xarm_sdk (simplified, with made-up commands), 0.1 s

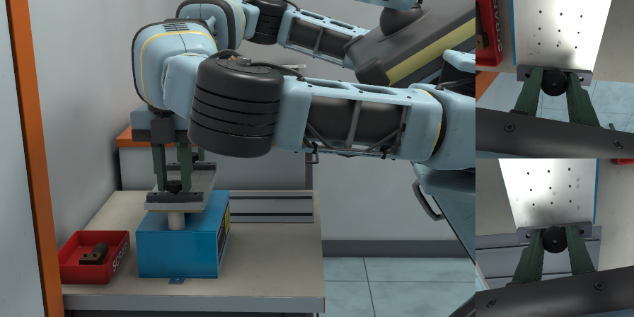R 499 -45 959, 0 0 -100, 99 14 0, 27. L 500 119 957, -1 -1 -100, -99 13 1, 29. Base. Camera 291 1144 1290, 10 -96 -27, -100 -9 -4
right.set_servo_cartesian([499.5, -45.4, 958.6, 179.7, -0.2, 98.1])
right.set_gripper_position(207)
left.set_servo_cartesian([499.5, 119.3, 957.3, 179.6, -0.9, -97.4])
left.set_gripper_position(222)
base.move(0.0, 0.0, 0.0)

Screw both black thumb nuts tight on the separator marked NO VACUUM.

right.set_servo_cartesian([498.5, -47.4, 958.6, 179.7, -0.2, 68.1])
right.set_gripper_position(0)
left.set_servo_cartesian([501.5, 122.2, 957.3, 180.0, -0.7, -127.0])
left.set_gripper_position(0)
